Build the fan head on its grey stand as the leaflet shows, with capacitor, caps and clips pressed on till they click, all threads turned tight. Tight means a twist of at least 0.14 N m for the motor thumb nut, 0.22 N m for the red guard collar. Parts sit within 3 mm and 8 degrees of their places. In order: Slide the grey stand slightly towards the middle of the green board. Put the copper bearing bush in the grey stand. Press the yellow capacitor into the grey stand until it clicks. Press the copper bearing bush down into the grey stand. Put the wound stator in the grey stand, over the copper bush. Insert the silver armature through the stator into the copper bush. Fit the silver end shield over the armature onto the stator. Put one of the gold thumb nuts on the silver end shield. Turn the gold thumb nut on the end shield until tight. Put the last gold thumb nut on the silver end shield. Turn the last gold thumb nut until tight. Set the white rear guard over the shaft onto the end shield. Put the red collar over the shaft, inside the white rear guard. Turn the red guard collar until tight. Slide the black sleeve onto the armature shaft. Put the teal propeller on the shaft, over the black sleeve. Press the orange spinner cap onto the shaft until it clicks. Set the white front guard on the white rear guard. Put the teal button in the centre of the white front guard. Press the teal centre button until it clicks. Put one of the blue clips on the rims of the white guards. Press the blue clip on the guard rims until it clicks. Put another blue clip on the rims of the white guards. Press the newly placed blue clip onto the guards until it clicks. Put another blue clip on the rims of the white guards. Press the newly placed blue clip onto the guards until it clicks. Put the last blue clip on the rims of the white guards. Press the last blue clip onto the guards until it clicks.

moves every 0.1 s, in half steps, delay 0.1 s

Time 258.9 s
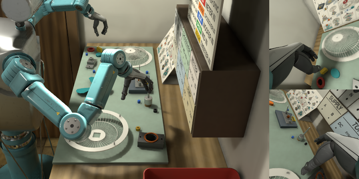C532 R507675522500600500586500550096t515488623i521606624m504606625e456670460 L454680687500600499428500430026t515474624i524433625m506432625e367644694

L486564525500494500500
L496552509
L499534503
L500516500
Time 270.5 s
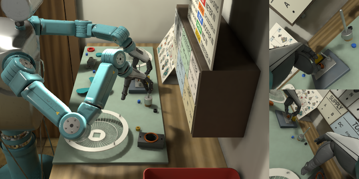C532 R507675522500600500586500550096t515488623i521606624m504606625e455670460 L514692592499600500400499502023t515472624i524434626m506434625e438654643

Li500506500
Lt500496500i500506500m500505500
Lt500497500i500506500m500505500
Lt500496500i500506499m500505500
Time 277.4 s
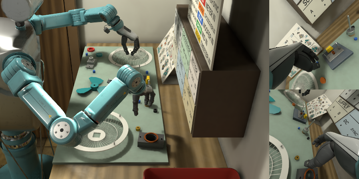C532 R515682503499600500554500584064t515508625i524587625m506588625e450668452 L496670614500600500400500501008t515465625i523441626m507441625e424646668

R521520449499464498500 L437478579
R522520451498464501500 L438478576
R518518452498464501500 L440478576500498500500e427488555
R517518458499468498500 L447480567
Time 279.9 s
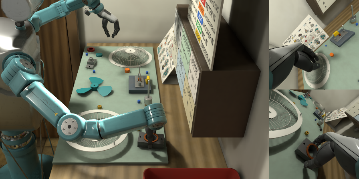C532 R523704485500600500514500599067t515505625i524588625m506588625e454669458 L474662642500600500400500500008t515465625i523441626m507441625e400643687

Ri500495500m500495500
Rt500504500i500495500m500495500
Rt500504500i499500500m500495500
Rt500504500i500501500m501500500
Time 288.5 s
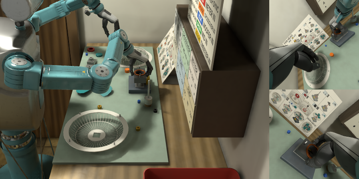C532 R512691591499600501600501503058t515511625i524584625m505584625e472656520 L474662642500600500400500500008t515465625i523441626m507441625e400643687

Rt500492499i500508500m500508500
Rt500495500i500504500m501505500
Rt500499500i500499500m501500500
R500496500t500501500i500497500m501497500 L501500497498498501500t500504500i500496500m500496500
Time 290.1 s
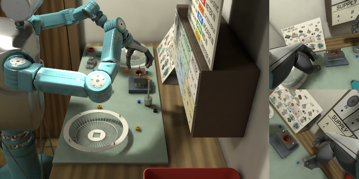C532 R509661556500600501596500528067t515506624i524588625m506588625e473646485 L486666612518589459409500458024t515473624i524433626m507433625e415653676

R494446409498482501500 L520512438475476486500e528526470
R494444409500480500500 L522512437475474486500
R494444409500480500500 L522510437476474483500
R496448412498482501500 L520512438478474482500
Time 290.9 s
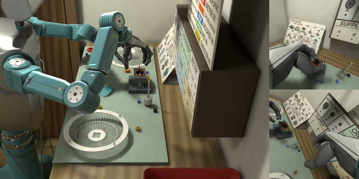C532 R507641523500600500587500550067t515506624i524588625m506588625e463640461 L497671585556563446431499428024t515473624i524433626m507433625e428668655

R500492491 L521512435482474478500e524532423
R501498497 L521514435484474477500e521532418
L523512435486474476500e516528413
L523512435486474476500e515524410
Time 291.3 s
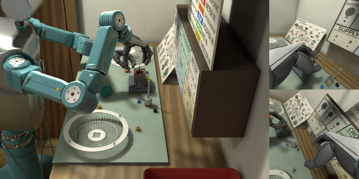C532 R507640522500600500587500550067t515506624i524588625m506588625e462639460 L502672571575545452446500416024t515473624i524433626m507433625e433674638

L520512434485474474500e515510410
L519514436487476475500e511504411
L520512443490478476500e504502415
L515512454493482481500
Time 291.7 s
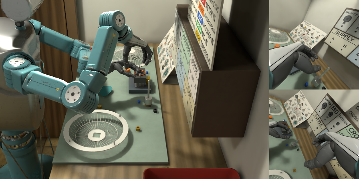C532 R507640522500600500587500550067t515506624i524588625m506588625e462639460 L507674558589526463462500408024t515473624i524433626m507433625e435676619

L509516473496490488500
L504520489498496496500
hold
L499502498500500500500
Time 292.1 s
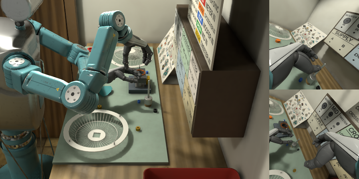C532 R507640522500600500587500550067t515506624i524588625m506588625e462639460 L508677554592521467467500406024t515473624i524433626m507433625e434678613

hold
L500500500
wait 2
L506502499
L513504495
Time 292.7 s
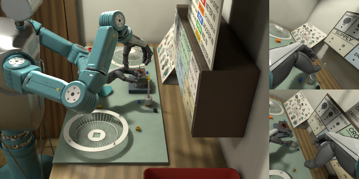C532 R507640522500600500587500550067t515506624i524588625m506588625e462639460 L508677554592521467467500406024t515473624i524433626m507433625e434677612

L525506492
L535508489
L540510486
R500500500500498500500 L540510486
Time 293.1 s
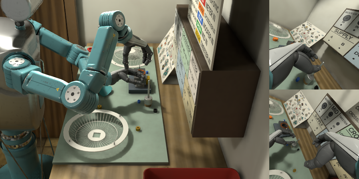C532 R507640522500600500587500550067t515506624i524588625m506588625e462639460 L514679552592521467467500406024t515473624i524433626m507433625e434676608

L529506490
L517504494
L507502496
hold
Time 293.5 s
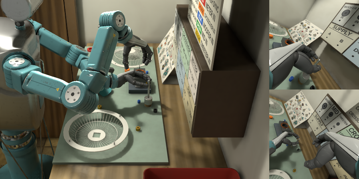C532 R507640522500600500586500551067t515506624i524588625m506588625e462639460 L520680550592521467467500406024t515473624i524433626m507433625e434675604

hold
Lt500494500i500506500m500504500
hold
Lt500495500i500506500m500504500
Lt500495500i500506500m500505500
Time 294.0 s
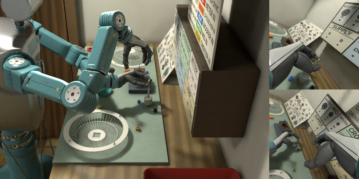C532 R507640522500600500586500551067t515506624i524588625m506588625e462639460 L520680550592521467467500406015t515468625i524438626m507437625e434675604

Lt500496500i500506500
Lt500495500i500506500m500505500
Lt500495500i500507499m500505500
Lt499500500i500501499m500505500
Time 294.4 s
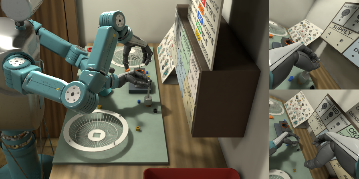C532 R507640522500600500586500551067t515506624i524588625m506588625e462639460 L520680550592521467467500406006t516464625i524444626m507442625e434675604

Lm500505500
Lt500494499i499505499m500501500
Lt501489497i499507499m499502499
Lt501485495i498508498m499504497
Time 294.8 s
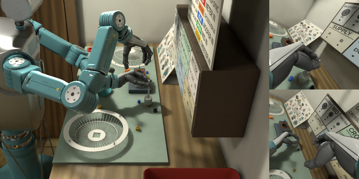C532 R507640522500600500586500551067t515506624i524588625m506588625e462639460 L520680550592521467467500406004t515464625i524445626m507445626e434675604

Lt501485495i498509497m499505497
hold
Li498510496m500503499
hold
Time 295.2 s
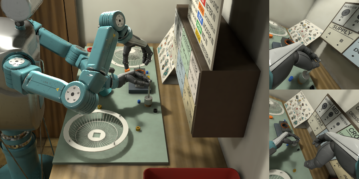C532 R507640522500600500586500551067t515506624i524588625m506588625e462639460 L520680550592521467467500406000t515461625i525445627m506447624e434675604

hold
hold
L502492499
L502484499e506488504
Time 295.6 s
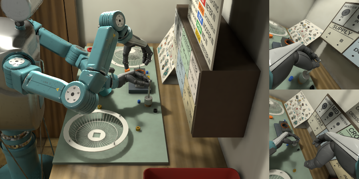C532 R507640522500600500586500551067t515506624i524588625m506588625e462639460 L520680550592521467467500406000t515462625i525446626m506447624e434675604

L500468500e510482506
L501456502i498505498m500503498e512478505
L501438502e518460509
L500422500e522446511
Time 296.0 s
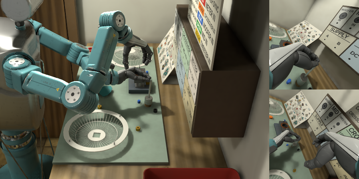C532 R507640522500600500586500551067t515506624i524588625m506588625e462639460 L520672550592521467467500406000t515456623i524450625m506448624e437669605

L499410507500504500500m500502499e525434523
L497406517500508500500e525428541
L494424541500518500500e520442584
L489450566500528500500e504484619
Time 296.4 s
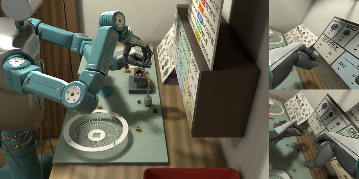C532 R507640522500600500586500551067t515506624i524588625m506588625e462639460 L520653553591521463462500407000t515456623i524450625m507448624e442655615

L487476581500534500500e484528632
L487492581500536500500t501499500i500502500m500499501e470538630
L487500581500538500500t501500500i500501500e458532625
L487500581500538500500e447532617
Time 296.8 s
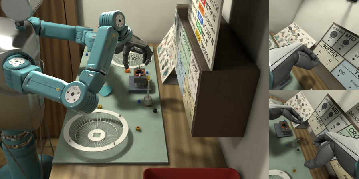C532 R507640522500600500586500551067t515506624i524588625m506588625e462639460 L517649568579521442441500420000t515457624i524449625m507447624e437661643

L487500581499536498500t500498500i499502499e441520609
L488502578499536498500e438500603
L490504573502534499500e441486591
L490510564500530500500m500501500e445484573
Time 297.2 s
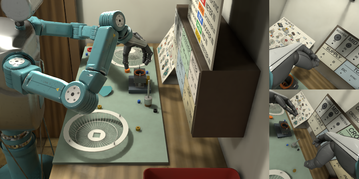C532 R507640522500600500586500551067t515506624i524588625m506588625e462639460 L513649585560521423421500438000t515457624i524449625m507447625e424662664

L493524544500520500500e459496548
L497536524500512500500e472508525
L498534510e487514509
L499522503t501497499e494512501
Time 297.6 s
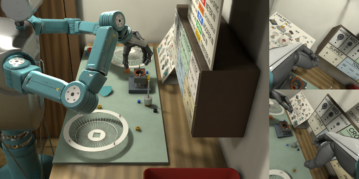C532 R507640522500600500586500551067t515506624i524588625m506588625e462639460 L511655593550521416414500449000t515457624i524449625m507447625e417663671

Le497506499
hold
L500502500
hold
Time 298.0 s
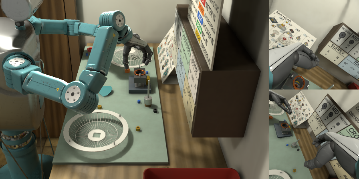C532 R507640522500600500586500551067t515506624i524588625m506588625e462639460 L511657593550521416414500449000t515457624i524449625m507447625e417664671

hold
hold
B497498500
B488491500
B476482500
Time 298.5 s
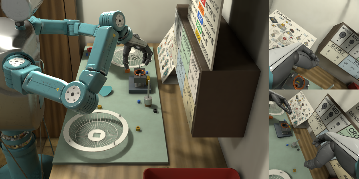C532 R507640521500600500586500551067t515506624i524588625m506588625e461639458 L511657592550521416414500449000t515457624i524449625m507447625e415664669

B465474500
B459469500
B457467501
B459469501
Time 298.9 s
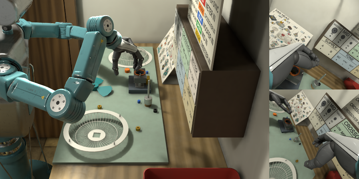C532 R494640505500600500586500551067t515506624i524588625m506588625e448639441 L498657576550521416414500449000t515457624i524449625m507447625e402664652

B465474500
B475481500
L504502503 B487491500
hold
